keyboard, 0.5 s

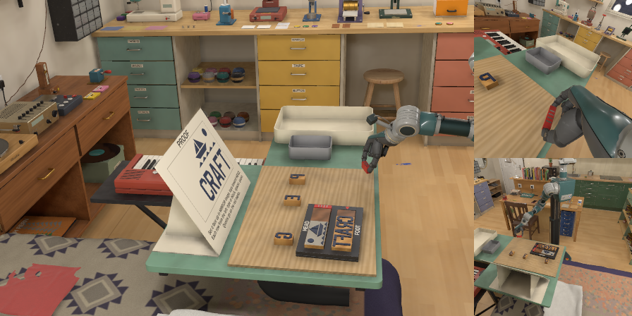R 368 833 1651, -35 94 -6, -12 2 99, 29, tips 15 16 124, 15 76 125, 7 45 63, -10 42 57, -22 41 51. Base. Camera 1762, -3 43 90, 100 6 0

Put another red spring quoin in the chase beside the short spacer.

> a53 r7 s105 q36 j1 x15
